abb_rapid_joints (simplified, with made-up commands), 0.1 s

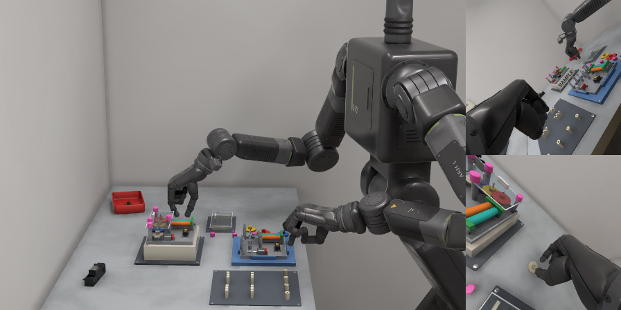R joints 7 31 -10 103 17 -67 22, 465 -322 38, 3 -3 -100, 100 -9 3, 5, tips 15 32 125, 16 61 125, 6 43 74, -10 40 66, -22 39 60. L joints -21 54 -46 139 -49 -32 64, 249 100 107, 52 -25 -82, -64 53 -56, 0, tips 21 -44 80, 17 -48 125, 6 -44 74, -10 -40 66, -22 -39 59. Torso joints 357. Base. Camera 614 1689 762, -14 -95 -27, -99 14 0
T_ROB_R: MoveAbsJ [7.0,31.5,-10.1,103.1,17.3,-66.5,21.9], v10, fine, tool0;
T_ROB_R: g_MoveTo 5.0;
T_ROB_R: Set_thumb [15.0,32.2,124.6];
T_ROB_R: Set_index [15.6,60.9,125.1];
T_ROB_R: Set_middle [6.1,43.4,74.2];
T_ROB_R: Set_ring [-9.6,40.2,66.4];
T_ROB_R: Set_little [-21.6,39.3,59.8];
T_ROB_L: MoveAbsJ [-20.6,53.8,-45.9,138.5,-49.3,-31.7,64.4], v10, fine, tool0;
T_ROB_L: g_MoveTo 0.0;
T_ROB_L: Set_thumb [21.0,-44.0,80.4];
T_ROB_L: Set_index [17.1,-48.2,124.6];
T_ROB_L: Set_middle [5.8,-43.8,74.1];
T_ROB_L: Set_ring [-10.0,-40.0,65.8];
T_ROB_L: Set_little [-22.2,-38.5,59.4];
Set_torso [357.4];
Set_base [0.0,0.0,0.0];

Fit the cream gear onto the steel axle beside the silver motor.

T_ROB_R: MoveAbsJ [7.0,30.8,-10.6,102.3,16.3,-65.7,22.1], v60, fine, tool0;
T_ROB_R: g_MoveTo 6.0;
T_ROB_R: Set_thumb [15.1,31.6,124.6];
T_ROB_R: Set_index [15.3,62.1,125.1];
T_ROB_R: Set_middle [6.1,43.2,74.2];
T_ROB_R: Set_ring [-9.6,40.2,66.5];
T_ROB_R: Set_little [-21.5,39.3,59.9];
T_ROB_L: Set_thumb [21.2,-44.3,79.7];
T_ROB_L: Set_index [16.7,-48.2,125.0];
T_ROB_L: Set_middle [5.8,-43.8,74.0];
T_ROB_L: Set_ring [-10.1,-40.1,65.8];
T_ROB_L: Set_little [-22.1,-38.5,59.4];
